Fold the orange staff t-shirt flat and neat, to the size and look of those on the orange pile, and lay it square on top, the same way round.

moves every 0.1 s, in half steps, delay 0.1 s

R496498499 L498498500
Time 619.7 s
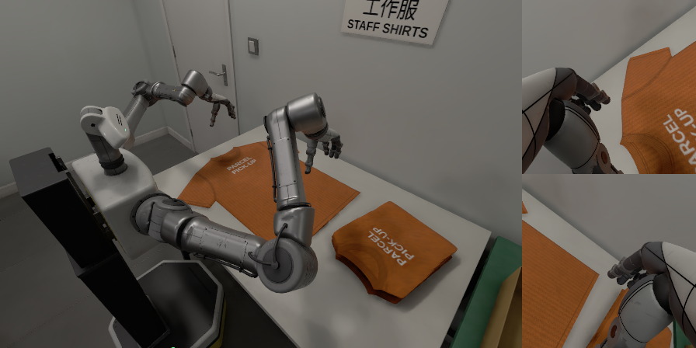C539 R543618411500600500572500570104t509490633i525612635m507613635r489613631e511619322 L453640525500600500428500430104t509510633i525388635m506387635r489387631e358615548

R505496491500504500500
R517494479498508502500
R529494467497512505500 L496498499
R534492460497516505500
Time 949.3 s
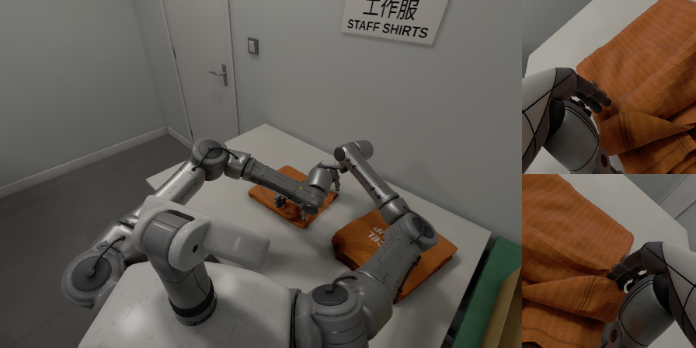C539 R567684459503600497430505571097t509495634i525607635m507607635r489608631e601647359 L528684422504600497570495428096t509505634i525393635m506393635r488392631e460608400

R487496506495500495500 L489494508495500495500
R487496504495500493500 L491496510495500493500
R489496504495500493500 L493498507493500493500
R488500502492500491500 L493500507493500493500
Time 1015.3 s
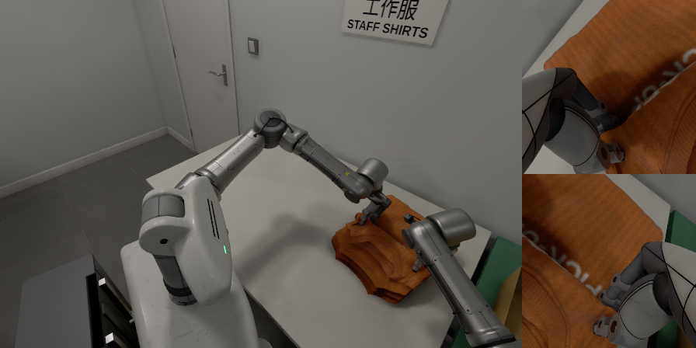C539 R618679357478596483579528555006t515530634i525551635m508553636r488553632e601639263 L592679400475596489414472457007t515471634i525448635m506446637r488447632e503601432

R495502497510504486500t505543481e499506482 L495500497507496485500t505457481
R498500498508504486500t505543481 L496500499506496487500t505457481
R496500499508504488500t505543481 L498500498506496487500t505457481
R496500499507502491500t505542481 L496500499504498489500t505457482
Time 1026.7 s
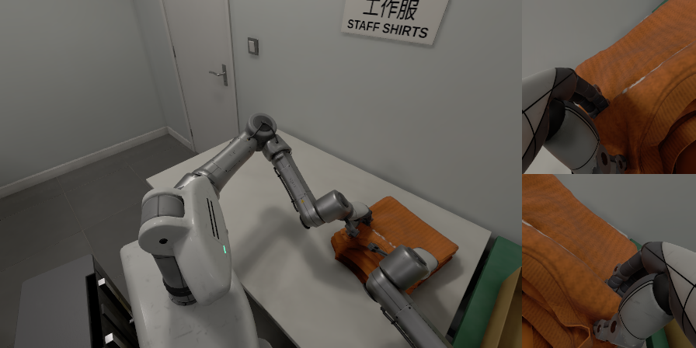C539 R608680352516598509584482551022t515529634i526566636m507568635r488561632e598651248 L583681394516598510416519449045t513481634i525419636m506419635r488424631e495609440

R493498495508500488500 L493496497506500489500
R491498495506500489500 L493496495506500489500
R491496495506500489500 L491496495506500489500t500499500e502508500
R489496496506500489500 L489498496506500489500e502506500
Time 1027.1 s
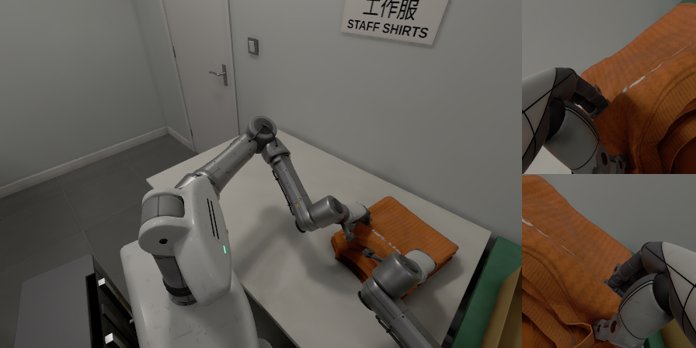C539 R607680351524596514582472549022t515529634i526566636m507568635r488561632e597653246 L582681394524596514418528450044t513481634i525420636m506420635r488425631e495611440

R491498493507500491500 L489496496507500491500e502508500
R489498494507500491500 L489496494507500491500i500501500m500501500r500501500e504512499
R489498494505500491500 L491498493505500491500
R489498496505500491500 L491498495505500493500
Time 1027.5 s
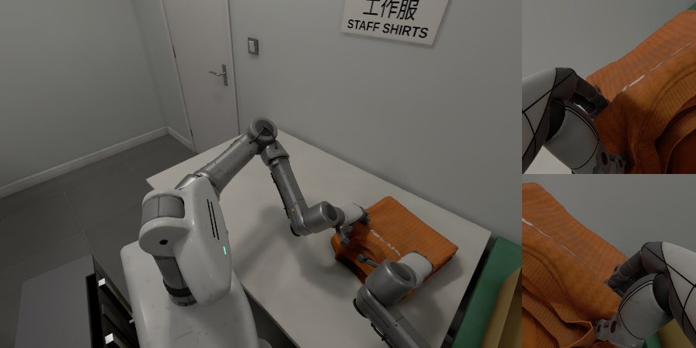C539 R606679350530593519580464548021t515529634i526566636m507567635r488561632e596656245 L580680393530593519420536451043t514479634i525420636m506420635r488425632e496612440

R491498495503500493500 L491500497503500493500r500501500
R493498495503500495500 L491498497503500493500
R495498497503500495500 L491498497
hold
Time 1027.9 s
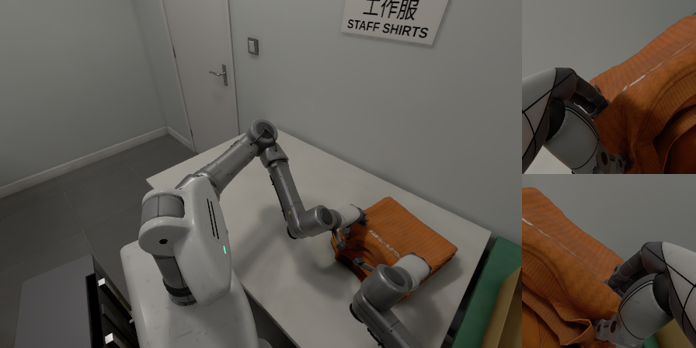C539 R605679349534592521579460547021t515530634i526566636m507567635r488561632e595658244 L579680393535592521422540452042t514479634i525421636m506420635r488425632e496615440

Li500501500
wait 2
R498498498498498502500t500501500i499500500m500501500r500502500 L500498500i500500499r500499500
R500496500497498505500t499494500i500509500m500509500r500511501 L500496500499500504500t499503500i500496500m500496500r500494500
R500494502495500507500t498487500i500518500m500517500r500523500 L502496502497500507500t499505500i500493500m500493500r500489500
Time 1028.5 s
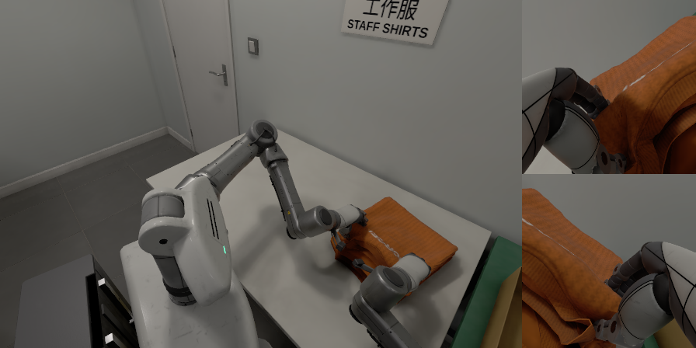C539 R605679349535591521578459547021t515530634i525567636m507568635r488561632e595658243 L579680393535592521422540452042t514479634i525421635m506420635r488425632e496615440

R502494502495500509500t498486500i500518500m500517500r500519500 L502494502495500509500t499506500i500493500m500493500r500489500
R503496504493500509500i499513500 L503494504493500509500t499505500
R505496503493500509500i499505500r500507499e508478509 L503494504494500511500t499504500
R505496505492500512500 L505496503494500511500t500502500
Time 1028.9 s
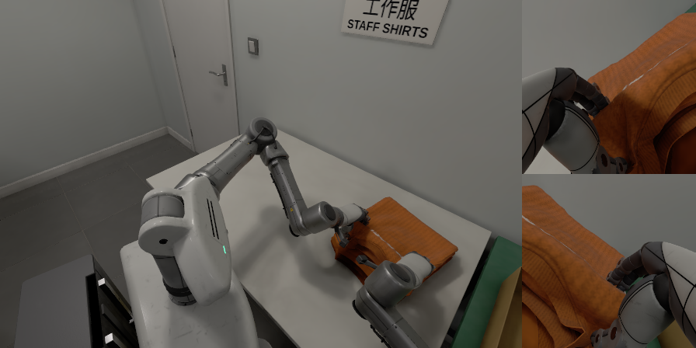C539 R606679350529594518580466549053t513517634i525586636m507585636r488583632e596656244 L580680393529594518420534451054t513484634i525414635m506413635r488414632e495612440

R507496505492500514500 L505494503492500512500
R505496503492500514500 L505496505492500512500t500499500
R505496503492500514500r500501500 L505496505492500514500
R505496503492500514500 L505496505492500514500e505478491
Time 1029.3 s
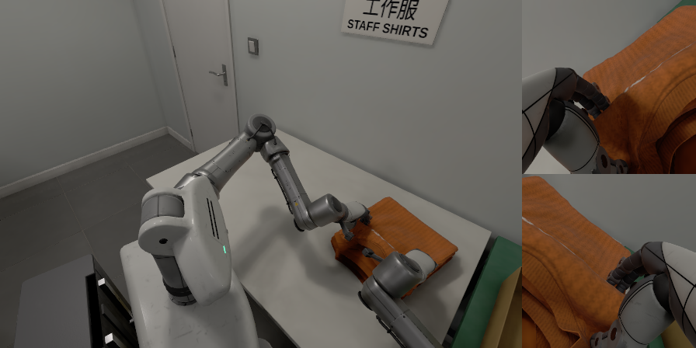C539 R607679350520597512583476550056t513515634i524587636m507587636r488587631e597652246 L581679394521597513417524450056t513486634i525413635m506413635r488413632e495609440

R507498505492500514500 L505496503492500514500
R505500505492500512500 L505496503492500512500
R505500505492500512500 L505498503494500511500
R503500504494498511500 L505498503494500511500
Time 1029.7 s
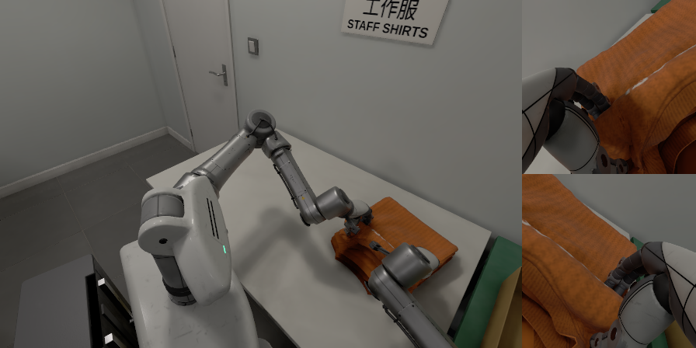C539 R608679351511599506585487552056t513515634i524587636m507587636r488588631e598649248 L582679394511599507415513448056t513485634i525413635m506413635r488413632e495605439

R504498501496498511500 L504498501493500509500
R502498502495500509500 L503498504495500509500
R502500502495500507500 L500500502495500507500
R500500502497500505500 L500500502497500505500
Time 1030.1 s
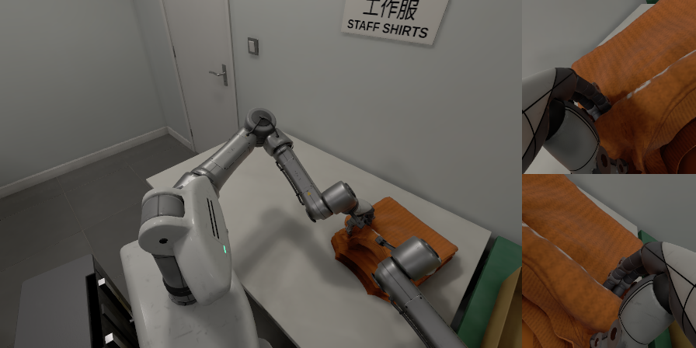C539 R609679352503600502585496552056t513515634i524587636m507587636r488588631e599647250 L583679395504600503415505448056t513485634i525413635m506413635r488413632e495603439

hold
hold
hold
R500490500498500500500 L498490500500500502500
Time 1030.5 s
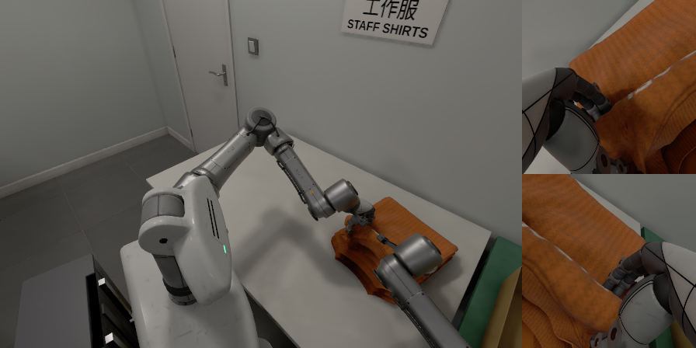C539 R609680352501600501585499553056t513515634i524587636m507587636r488588631e599646251 L583680395502600502415502448056t513485634i525413635m506413635r488413632e495603438

R500482500 L498480500498500502500
R498474500498500502500 L498472500498500502500
R498470500498500502500 L498470500498500502500
R500466500498500502500 L498468500499500504500
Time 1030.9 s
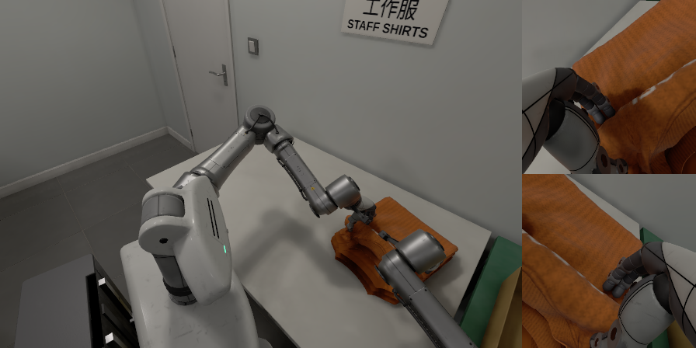C539 R609676352500600500585500553056t513515634i524587636m507587636r488588631e599645251 L583676395500600501415501448056t513485634i525413635m506413635r488413632e495601438

R500466500497502505500 L500466500497500505500
R500464502 L500464500497500505500
R501462504497500505500 L500462502497500505500e498472490
R503460504495500507500e505470517 L500460502495500507500
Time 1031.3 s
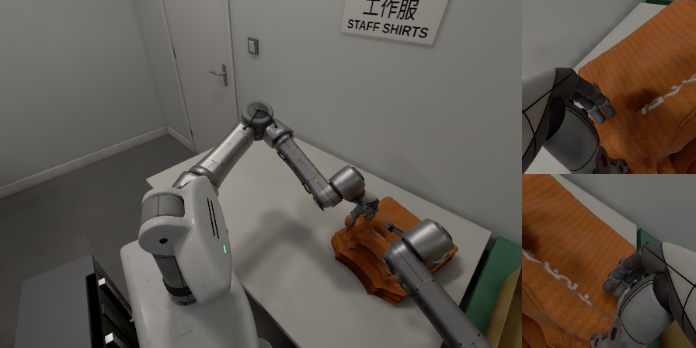C539 R609669352497600498585503552056t513515634i524587636m507587636r488588631e600640253 L583669395497600499415497448056t513485634i525413635m506413635r488413632e494597438

R505458505493500509500e506462521 L505458503493500509500
R510456509492500512500 L509456507492500514500
R512456512490500514500 L516456509493498515500
R517458515491500516500 L522458510491498516500
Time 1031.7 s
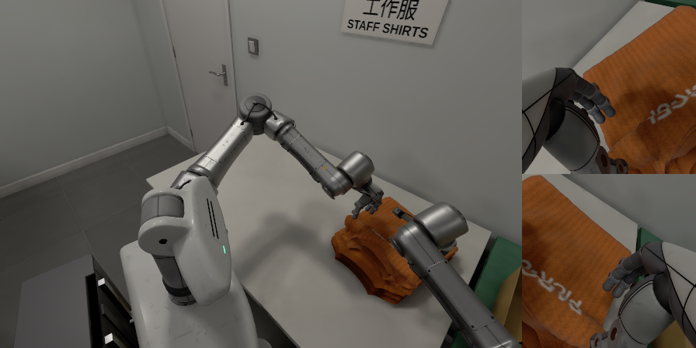C539 R611661353490599493585512552056t513515634i524587636m507587636r488588631e601633257 L584661396489599494415487448056t513485634i525413635m506413635r488413632e493590435

R519464517493500515500 L524464510491500516500
R521472519492500514500 L524472512492502514500
R521482519492500512500 L524480512492500512500
R523486518494500511500 L525488516494500511500
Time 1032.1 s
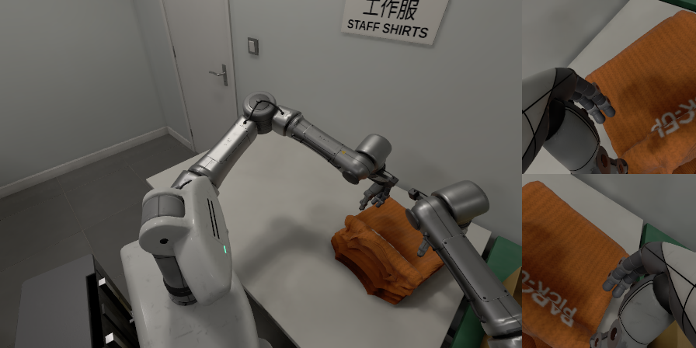C539 R615654357479597487583525550056t513515634i524587636m507587636r488588631e602627264 L589654398479597487417475450056t513485634i525413635m506413635r488413632e497587432

R526490520494500511500 L527492518494500511500
R528492520493500509500 L529492515495500509500
R528494520495500507500 L529492517495500509500
R525494518495500507500 L527494518495500509500
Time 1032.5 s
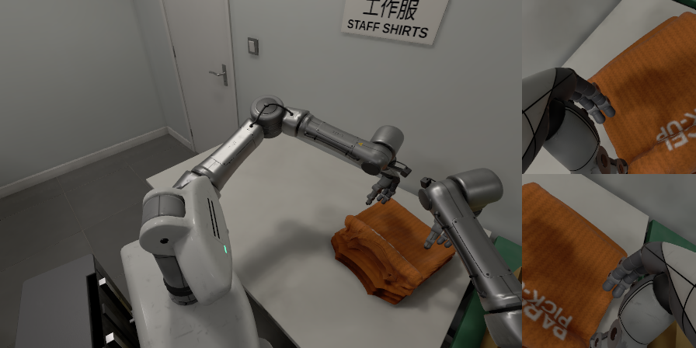C539 R620653361471594482580534549056t513515634i524587636m507587636r488588631e601624272 L595653402471594483420466451056t513485634i525413635m506413635r488413632e502589428

R525494516495500507500 L527496516495500507500
R523496516497500505500 L525498514497500505500
R519498515497500505500 L520498513499500504500
R510498509 Le521506482
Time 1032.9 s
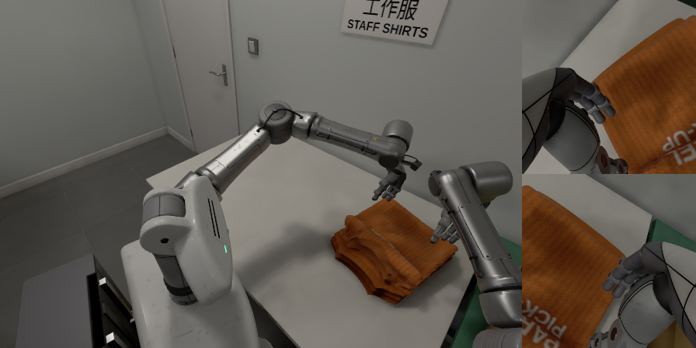C539 R626652365466592479578540548056t513515634i524587636m507587636r488588631e600622279 L601652405466592479422460452056t513485634i525413635m506413635r488413632e509592424

hold
L496498499500500500500
hold
hold
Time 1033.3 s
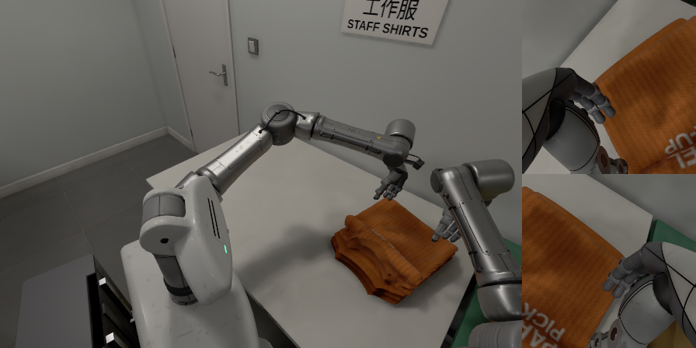C539 R626652365465591478578541548056t513515634i524587636m507587636r488588631e599621282 L601652406465591479422459452056t513485634i525413635m506413635r488413632e510592422

hold
hold
R503498504502500498500t501504500i500497500m500496500r500497500 L504498501502500498500t501497500i500503500m500503500r500504500
R507500507503500495500t501505500i500495500m500495500r500495500 L509500507501500496500t501495500i500505500m500505500r500505500
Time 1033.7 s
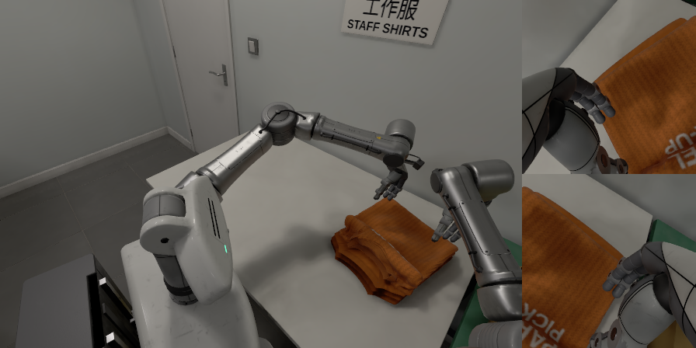C539 R627652365466591478578541548056t513515634i524587636m507587636r488588631e599621282 L602652406465591479422459452056t513485634i525413635m506413635r488413632e510592422

R512502508503500495500t501505500i500495500m500495500 L514502508503500495500r500505500
R512504510503500495500t501504500i500494500m500495500r500495500 L516502509503500493500t501496500i500505500m500505500r500506500
R514502512503500493500t501504500i500494500m500495500r500495500 L518504509503500493500t501497500i500504500m500505500r500506500
R514504512505500493500t501504500i500494500m500495500r500495500 L518504511505500493500t500497500i500504500r500506500
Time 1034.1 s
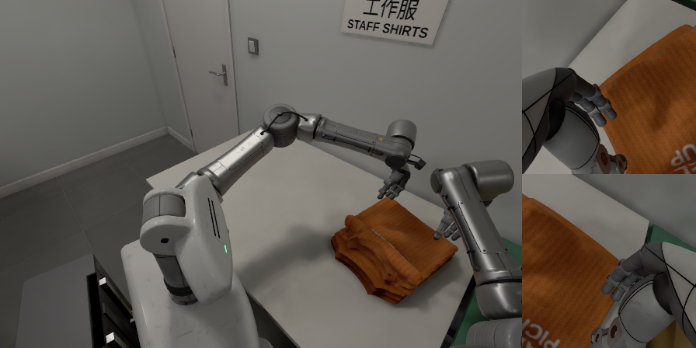C539 R630653368469593480579537548044t514520634i524580636m507580636r488582631e599622283 L605653408468593481421463452044t514480634i525419635m506419635r488420632e512593421

R514506512505500493500t501504500i500493500m500494500r500495500 L518506511505500493500t500497500i500504500m500504500r500506500
R516508511505500491500t501504500i500493500m500495500r500495500 L520508511505500491500t500497500i500504500m500504500r500506500
R516510511505500491500t501504500i500493500m500494500r500496500 L518510511505500491500t501497500i500504500m500504500r500506500
R514512512507500491500t501504500i500493500m500494500r500496500 L518512511505500491500t501497500i500504500m500504500r500506500
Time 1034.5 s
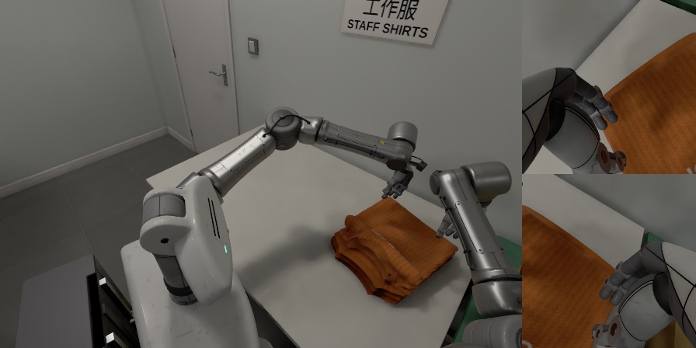C539 R634655370474595483581531550031t514525634i524572636m507573636r488575631e599623284 L610655410473595484419468451036t514476634i525424635m506424635r488428632e513595420

R512514512507500491500t501504500i500493500m500494500r500496500 L518514511507500491500t501496500i500504500m500504500r500506500
R512514512507500491500t501504500i500493499m500494499r500496500 L518516509506500489500i500504500m500504500r500506500
R512516510507500491500t501504500i500493499m500494499r500496500 L515518507504500489500t501497500i500504500m500504500r500506500e508512497
R510520509507500491500t501504500i500494500m500495500r500496500 L514518508504500489500t501497500i500504500m500504500r500506500
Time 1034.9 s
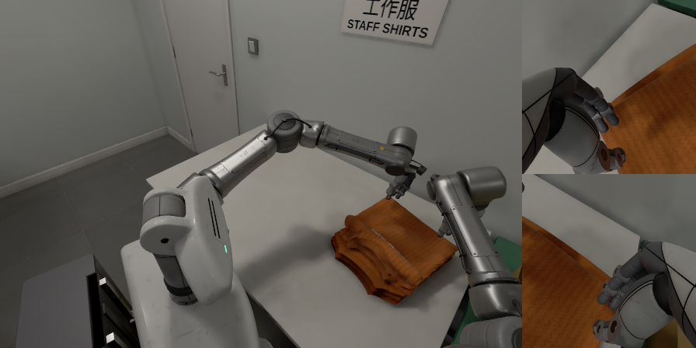C539 R637658373479597487583524551019t515530634i524563636m507566635r488571631e599625284 L615658413479597488417476450027t515473634i525429635m506429635r489435632e514597420

R509520507507500491500t501504500i500495500m500496500r500496500 L511518506507500491500t501497500i500504500m500504500r500506499
R507522507505500491500t501504500i500495500m500496500r500496500 L509520507507500491500t501497500i500504500m500504500r500506499
R505522507505500491500t501505500i500495500m500495500r500496500 L509522505505500491500t501496500i500504500m500504500r500505500
R503522506505500493500t501505500m500495500r500496500 L507524505505500491500i500504500m500505500
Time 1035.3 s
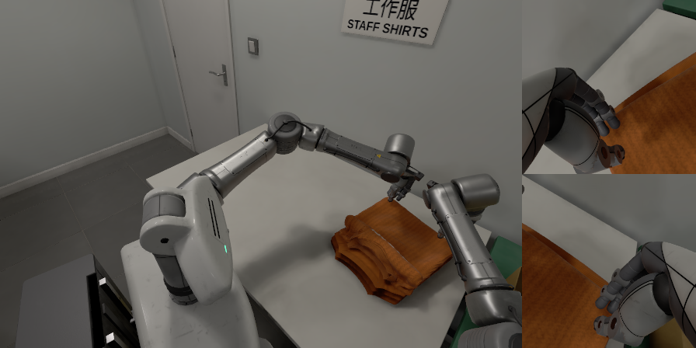C539 R640663375485599491584517551008t516534634i525557636m507560635r489566631e599629283 L618663414485599491416483449019t515469634i525434635m506434635r489442631e514599421

R503520504505500493500t501504500m500495500r500495500 L505524503505500491500t501496500i500505500m500505500
R503520504505502493500t501504500r500495500e499512494 L504520501505500491500t501497500i500505500m500505500
R502520502505502493500t501504500r500495500e499516496 L502518500503500493500t501496500i500505500m500505500
R500518502505500493500t501504500r500495500e499516496 L500518500503500493500t501496501i500505500m500505500
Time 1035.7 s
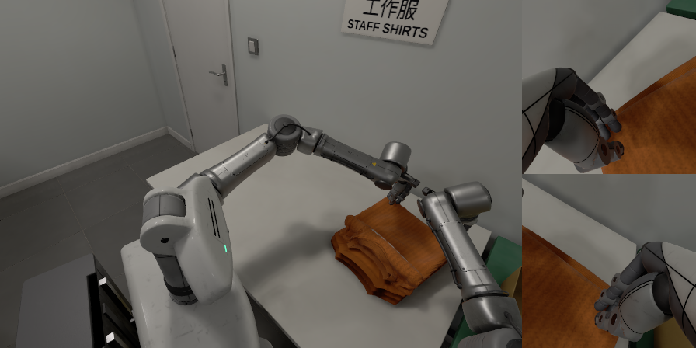C539 R641668376490599494585511551000t517540634i525554636m507555635r489560631e599632281 L620668415491599495415489449009t516465634i525440635m506440635r489444632e514602422

R500516500t501504500r500496500 L500518502i500505500m500505500
R498514500503500495500t501504500 L498514500501500496500t501496500m500503500
Rt500504499i500497499m500499500 L498508498t501494500
R498502498t502516494i498490496m499495498 Lt501494500
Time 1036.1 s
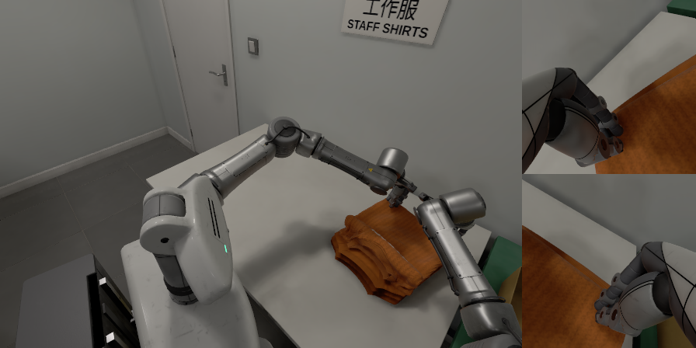C539 R641671377494600497585507552000t517543635i525555636m507555635r489555631e599635280 L620671416494600496415493448000t517460634i525445636m506445635r489444632e514604423

Rt502520492i497488495m499494497 Lt501495500
Rt501511496i498494497m500497499 L498496500t500496498i500503499m500501499
Rt500501499i499498499m500501500 L498498500t502483493i498510496m500505497
R498502500i500498499 L498502500t503477490i497514494m500507497
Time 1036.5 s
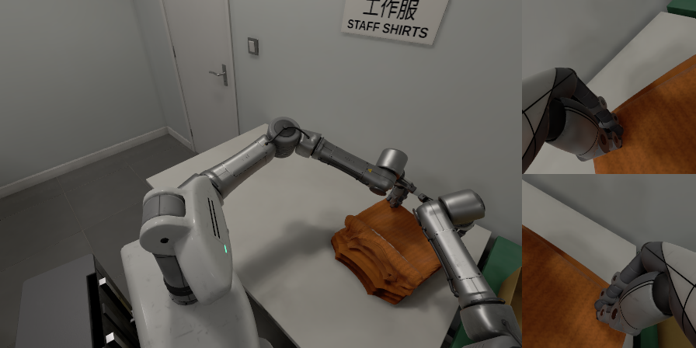C539 R642672377494600497585507552000t518546634i525555636m506553635r489555631e599635279 L620671416494600496415493448000t517456634i525445636m506446635r489444632e514604423

R498506498t500500499i500498499 L498506498502500498500t501486495i498508497m500504499
R498512498500500498500 L496510499t500496499i499504499m500500501
R498514498 L496514499502498498500t500501500i499502499m500499500
R498516498502500498500 L496518501t503488495i497510496m500504498r500504500
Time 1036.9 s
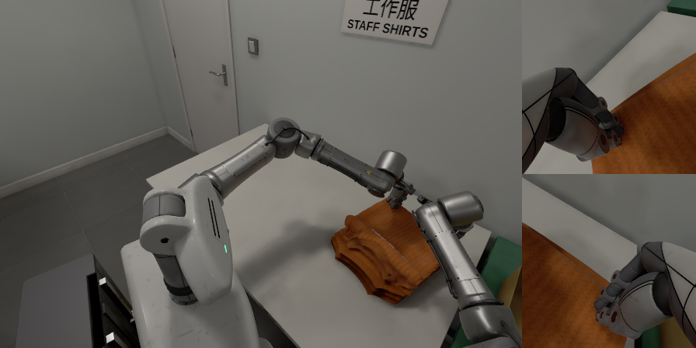C539 R642674376495600497585506552000t518544633i525555635m506554635r489555631e599636279 L620673415495600497415494448000t518454634i526445636m506447635r489444632e514605424

R498518498502500498500 L498518500502500498500t503472486i495518491m499509495
R498518498502500498500t501507498i499493498m500498499r500496500 L498516500502500498500t505463479i494523489m499511494
R496516501t504521491i496485494m500493497 L496514501t505465480
R496512501502498498500t504535482i494477489m500490495 L496514499502500498500t504467481i494524488
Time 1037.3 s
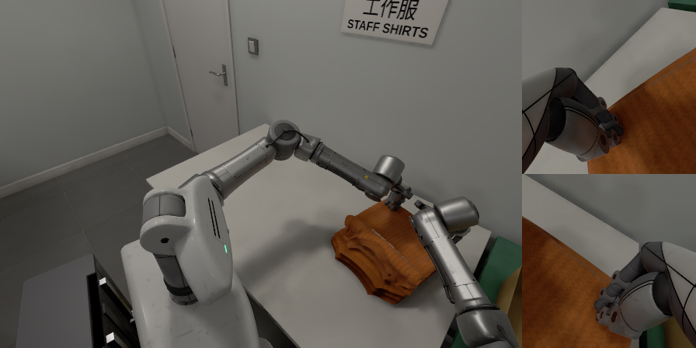C539 R642677376496600498585505552000t518545633i525554635m506553634r489554631e599639278 L620677416496600498415496448000t518451632i525444636m507449634r489448632e514608424

R496510499t505536481i494476488m499490495 L496512501t504467481
R498506498t504535481i495475487 Lt504467481i494525488e509502492
Rt504533481 Lt504467481i493524488
Rt504531482m501497498 L498498498t504467481
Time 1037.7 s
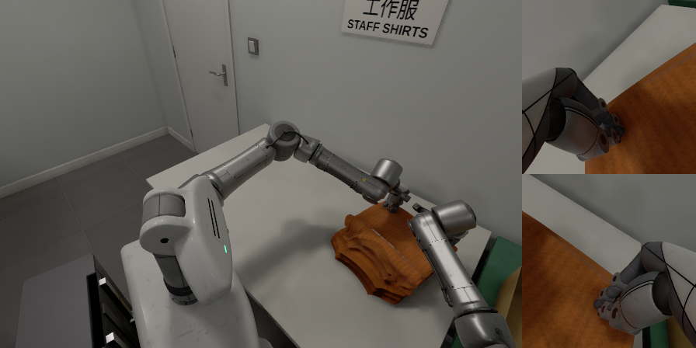C539 R642680377497600498585504552000t519550632i526556636m504545631r488551631e599641278 L620679416497600498415497448000t518451632i526445636m508450633r489448632e513608425

Rt504530482 Lt504467481m498509496
Rt504530482i492474487 Lt504467481
Rt504531482 Lt504466481
Rt504531482m500498499 Lt504466481m498509495
Rt504530482 Lt504466481i493524488
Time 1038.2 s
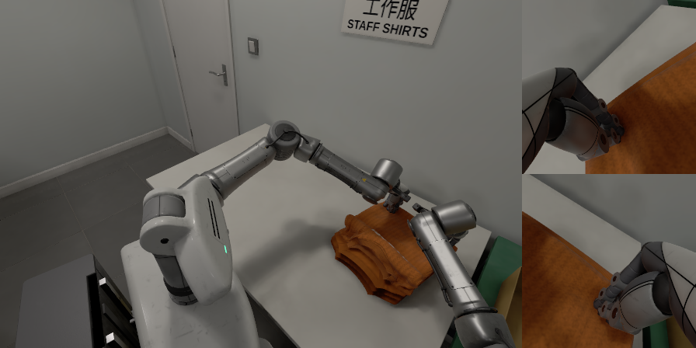C539 R642680377497600498585504552000t519551632i526556636m505545630r489551631e599641278 L620679416497600498415497448000t518451633i526445636m507451634r489448632e514608424

Rt504531482 Lt504466481
Rt504531482 Lt504466480
Rt504531482 Lt504466480
Rt504531482 Lt504466480
Rt504531482 Lt504466480
Rt504531482 Lt504466480
Rt504531482 Lt504466480
Rt504531482 Lt504466480
Rt504531482 Lt504466480
Rt504531482m500497499 Lt504466480
Rt504531482 Lt504466480
Rt504531482 Lt504467480
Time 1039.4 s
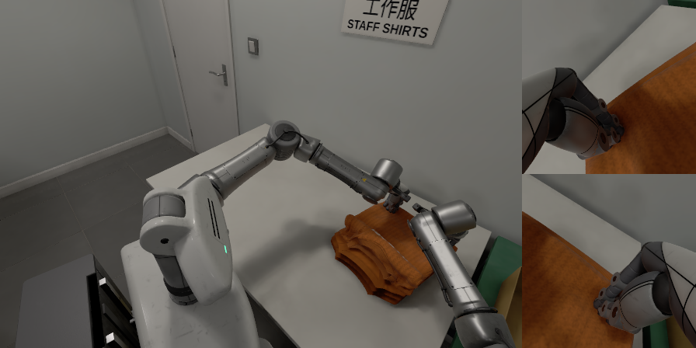C539 R642680377497600498585504552000t519551632i526556636m505544631r489551631e599641278 L620679416497600498415497448000t519450633i526445636m506453633r489448632e514608424

Rt504531482 Lt504467480
Rt504531482 Lt504467480
Rt504531482 Lt504467480
Rt504531482 Lt504467480
Rt504531482 Lt504467480
Rt504531482 Lt504467480
Rt504531482 Lt504467480
Rt504531482 Lt504467480
Rt504531482 Lt504467480
Rt504531482 Lt504467480
Rt504531482 Lt504467480
Rt504531482 Lt504467480
Rt504531482 Lt504467480
Rt504531482 Lt504467480
Rt504531482 Lt504467480
Rt504531482 Lt504467480
Rt504531482 Lt504467480
Rt504531482 Lt504467480
Rt504531482 Lt504467480
Rt504531482 Lt504467480
Rt504531482 Lt504467480
Rt504531482 Lt504467480
Rt504531482 Lt504467480
Rt504531482 Lt504467480
Rt504531482 Lt504467480
Rt504531482 Lt504467480
Rt504531482 L498500498t504467480
R498500498t504531482 L498502498t504467480
Rt504531482 Lt504467480
R498502498t504531482 L498502500t504467480
Rt504531482 L498504500t504467480
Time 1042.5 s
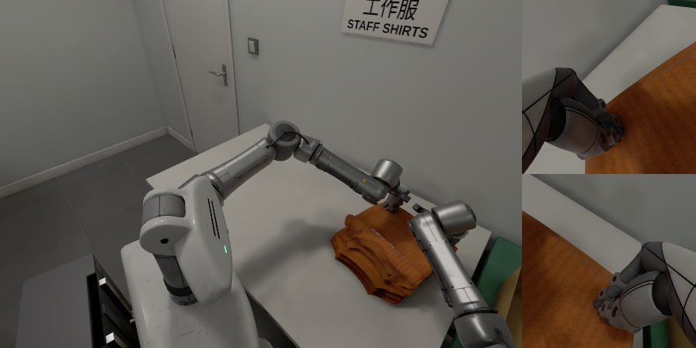C539 R642680376497600498585504552000t519551632i526556636m505543630r489551631e599641278 L620680416497600498415497448000t519450632i526445636m506454633r489448632e514608424

Rt504531482 L498504498t504467480
R498500500t504531482 L498504498t504467480
Rt504531482 Lt504467480
R498502500t504531482 Lt504467480
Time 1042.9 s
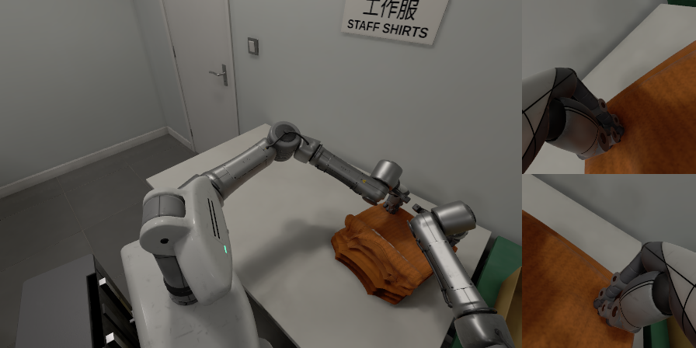C539 R642680376497600498585504552000t519551632i526556636m505543630r489551631e599641278 L620681416497600498415497448000t519450632i526445636m506454632r489448632e514609424

Rt504531482 L496502499t504467480
Rt504531482 Lt504467480
R498500498t504531482 Lt504467480
Rt504531482 L498500500t504467480
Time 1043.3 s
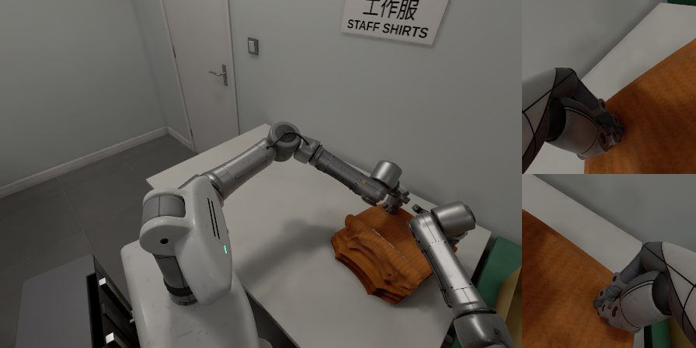C539 R642681377497600498585504552000t519551632i526556636m505543630r489551631e599641278 L620681416497600498415497448000t519450632i526445636m506454632r489449632e514609424

R498500498t504531482 Lt504467480
Rt504531482 Lt504467480
Rt504531482 Lt504467480
Rt504531482 Lt504467480
Rt504531482 Lt504467480
Rt504531482 Lt504467480
Rt504531482 Lt504467480
Rt504531482 Lt504467480
Rt504531482 Lt504467480
R500500502t504531482 L500500500t504467480
R503500504t504531482 L502502502t504467480
R505500505t504531482 L505502503t504467480
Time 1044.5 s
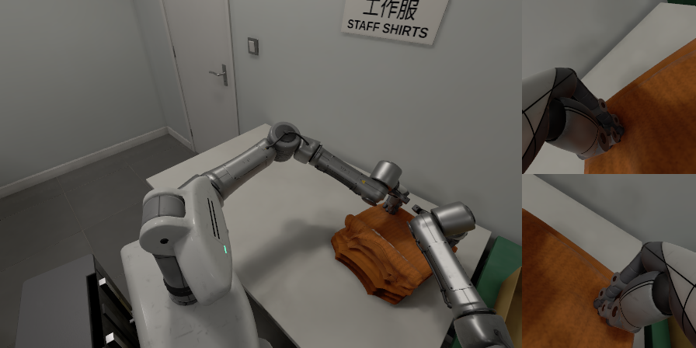C539 R642681376497600498585504552000t519551632i526556636m505543630r489551631e599642278 L620681416497600498415497448000t519450632i526445636m506454632r489449632e514609424

R507500505t504531482 L505500503t504467480
R507500505t504531482 L505500503t504467480
R507500505t504531482 L505500503t504467480
R507500505t504531482 L505500503t504467480
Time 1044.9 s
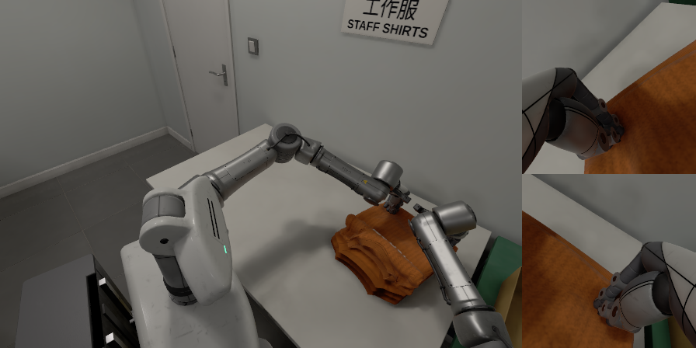C539 R643681378497600498585504553000t519551632i526556636m505543630r489551631e599641279 L622682417497600498415497448000t519450632i526445636m506454632r489449631e515610423

R507500503t504531482 L505500503t504467480
R507500503t504531482 L505500503t504467480
R507500505t504531482 L505500503t504467480
R507500505t504531482 L505500503t504467480
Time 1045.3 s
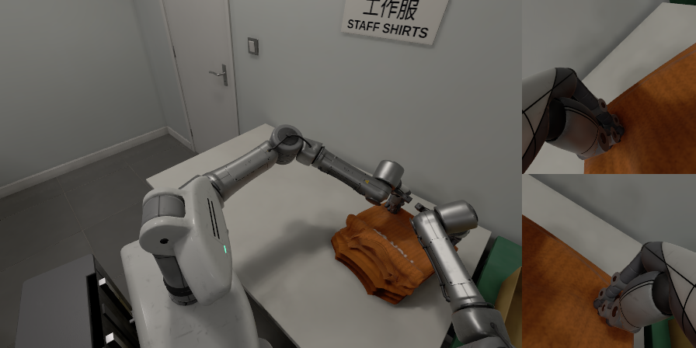C539 R645681379497600498585504552000t519551632i527556636m505543630r489551631e598641281 L623682417497600498415497448000t519450632i526445636m506454632r489449631e516611423

R507500505t504531482 L503502504t504467480
R505500503t504531482 L503502504t504467480
Rt504531482 Lt504467480
Rt504531482 Lt504467480
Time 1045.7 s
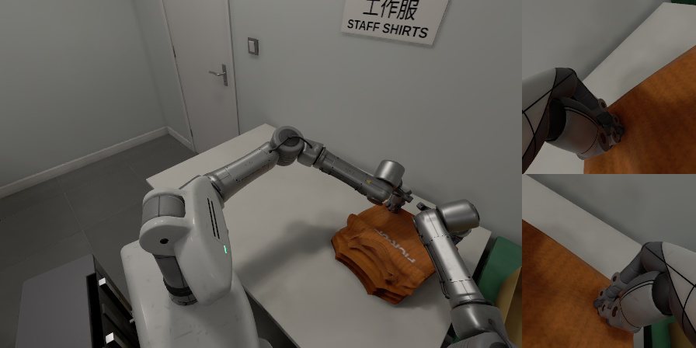C539 R647682380497600498585504552000t519551632i527556636m505543630r489551631e598641283 L624682418497600498415497448000t519450632i526445636m506454632r489449631e516612422

Rt504531482 Lt504467480
Rt504531482 Lt504467480
Rt504531482 Lt504467480
Rt504531482 Lt504467480
Rt504531482 Lt504467480
Rt504531482 Lt504467480
Rt504531482 Lt504467480
Rt504531482 Lt504467480
Rt504531482 Lt504467480
Rt504531482 Lt504467480
Rt504531482 Lt504467480
Rt504531482 Lt504467480
Rt504531482 Lt504467480
Rt504531482 Lt504467480
Rt504531482 Lt504467480
Rt504531482 Lt504467480
Rt504531482 Lt504467480
Rt504531482 Lt504467480
Rt504531482 Lt504467480
Rt504531482 Lt504467480
Rt504531482 Lt504467480
Rt504531482 Lt504467480
Rt504531482 Lt504467480
Rt504531482 Lt504467480
Rt504531482 Lt504467480
Rt504531482 Lt504467480
Rt504531482 Lt504467480
Rt504531482 Lt504467480
Rt504531482 Lt504467480
Rt504531482 Lt504467480
Rt504531482 Lt504467480
Rt504531482 Lt504467480
Rt504531482 Lt504467480
Rt504531482 Lt504467480
Rt504531482 Lt504467480
Rt504531482 Lt504467480
Rt504531482 Lt504467480
Rt504531482 Lt504467480
Rt504531482 Lt504467480
Rt504531482 Lt504467480
Rt504531482 Lt504467480
Rt504531482 Lt504467480
Rt504531482 Lt504467480
Rt504531482 Lt504467480
Rt504531482 Lt504467480
R500500502t504531482 L500500500t504467480
R505500503t504531482 L502502502t504467480
R505500503t504531482 L503502504t504467480
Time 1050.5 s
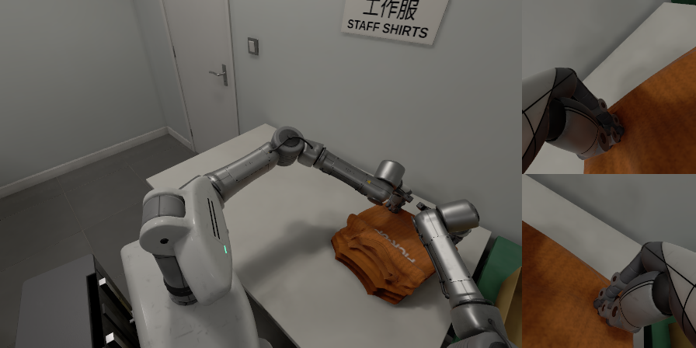C539 R647682380497600498585504552000t519551632i527556636m505543630r489551631e598641283 L624682418497600498415497448000t519450632i526445636m506454632r489449631e517612422

R507500503t504531482 L503502504t504467480
R505500503t504531482 L505504503t504467480
R505500503t504531482 L505504503t504467480
R505500503t504531482 L505502503t504467480
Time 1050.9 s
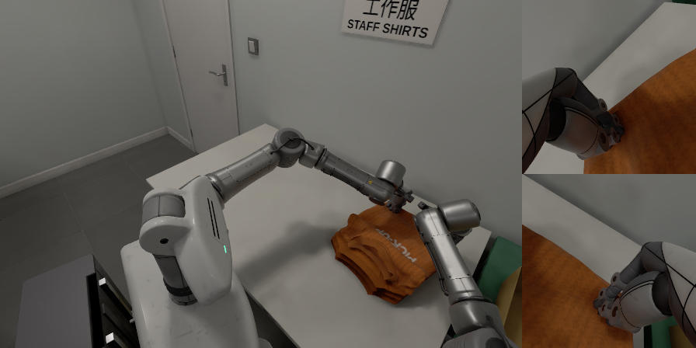C539 R648682381497600498585504553000t519551632i527556636m505543630r489551631e597641284 L626683419497600498415497448000t519450632i526445636m506454632r489449631e518613421

R507500505t504531482 L503502504t504467480
R505500505t504531482 L503502504t504467480
R505502503t504531482 L505500503t504467480
R505502503t504531482 L505500503t504467480
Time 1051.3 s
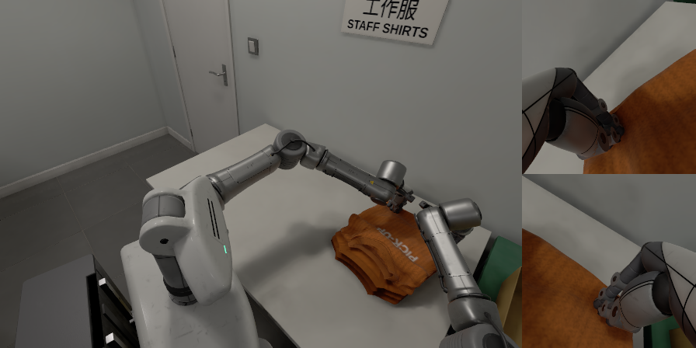C539 R650682382497600498585504552000t519551632i527556636m505543630r489551631e597641286 L627684420497600498415497448000t519450633i526445636m506454632r489449631e518614420

R507500503t504531482 L505502503t504467480
R507500503t504531482 L505502503t504467480
R505500503t504531482 L505502503t504467480
R505500503t504531482 L503500504t504467480
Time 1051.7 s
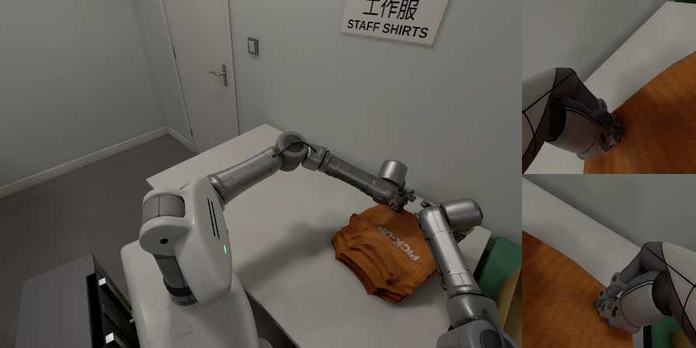C539 R651683382497600498585504553000t519551632i527556636m505543630r489551631e597641287 L628684421497600498415497448000t519450633i526445636m506454632r489449631e519615419

R505500503t504531482 L502500502t504467480
Rt504531482 L502500502t504467480
Rt504531482 Lt504467480
Rt504531482 Lt504467480
